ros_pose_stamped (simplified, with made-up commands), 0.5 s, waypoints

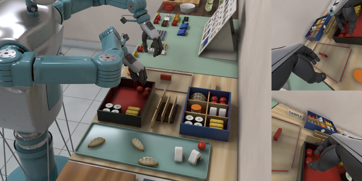R 483 75 867, 12 17 -98, 79 -62 -1, 16, tips 15 25 125, 16 68 125, 7 44 74. L 529 259 911, 0 0 -100, -77 64 0, 40, tips 15 -20 124, 21 -74 125, 4 -74 125. Base. Camera 550 -1079 1590, -6 83 -55, 100 6 -1
right_pose: {position: {x: 0.4834, y: 0.0751, z: 0.8666}, orientation: {x: -0.895, y: -0.434, z: -0.093, w: 0.049}}
right_gripper: {position: 0.0159}
right_thumb: {thumb_x: 0.0155, thumb_y: 0.0251, thumb_z: 0.1249}
right_index: {index_x: 0.0156, index_y: 0.0682, index_z: 0.1251}
right_middle: {middle_x: 0.0067, middle_y: 0.0438, middle_z: 0.0740}
left_pose: {position: {x: 0.5291, y: 0.2589, z: 0.9112}, orientation: {x: 0.423, y: -0.906, z: 0.001, w: 0.002}}
left_gripper: {position: 0.0397}
left_thumb: {thumb_x: 0.0152, thumb_y: -0.0195, thumb_z: 0.1242}
left_index: {index_x: 0.0210, index_y: -0.0742, index_z: 0.1255}
left_middle: {middle_x: 0.0043, middle_y: -0.0743, middle_z: 0.1251}
base: {forward: 0.0000, left: 0.0000, turn_left: 0.000}

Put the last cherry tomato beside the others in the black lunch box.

right_pose: {position: {x: 0.5928, y: -0.0798, z: 0.8794}, orientation: {x: -0.765, y: -0.635, z: -0.079, w: 0.069}}
right_gripper: {position: 0.0202}
right_thumb: {thumb_x: 0.0154, thumb_y: 0.0226, thumb_z: 0.1239}
right_index: {index_x: 0.0156, index_y: 0.0712, index_z: 0.1251}
right_middle: {middle_x: 0.0067, middle_y: 0.0435, middle_z: 0.0737}
left_pose: {position: {x: 0.5292, y: 0.2591, z: 0.9113}, orientation: {x: 0.423, y: -0.906, z: 0.001, w: 0.002}}
left_gripper: {position: 0.0398}
left_thumb: {thumb_x: 0.0153, thumb_y: -0.0185, thumb_z: 0.1243}
left_index: {index_x: 0.0210, index_y: -0.0741, index_z: 0.1255}
left_middle: {middle_x: 0.0042, middle_y: -0.0737, middle_z: 0.1250}
base: {forward: 0.0000, left: -0.0001, turn_left: 0.000}
